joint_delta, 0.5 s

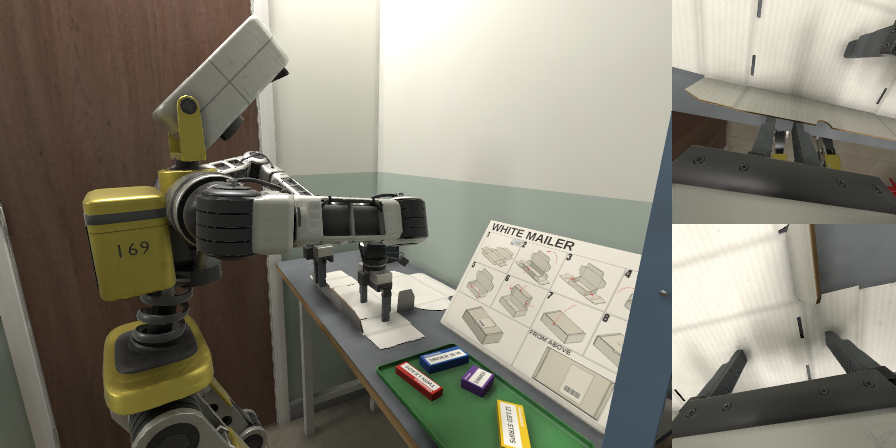R joints 85 11 -109 75 -90 69 -106, 478 -29 15, 1 0 -100, -18 -98 0, 110. L joints 101 33 -121 110 92 -62 63, 393 121 63, 0 -3 -100, -18 -98 3, 24. Torso joints 403. Base. Camera -81 -677 455, 54 81 -23, 83 -56 -1

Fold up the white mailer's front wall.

R483495493483496487490500 L419517536330582549298476 B500500500
